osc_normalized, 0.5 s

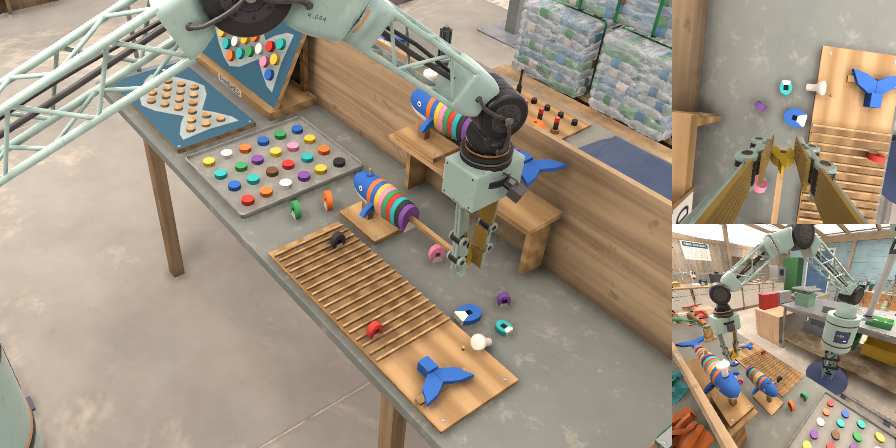R 683 -718 106, 0 0 -100, -87 49 0, 36. Base. Camera -346 -917 1027, 70 33 -63, 43 -90 0

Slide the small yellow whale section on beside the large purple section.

[0.084, 0.161, -0.004, 0.000, 0.000, 0.000, 0.69, 0.000, 0.000, 0.000]
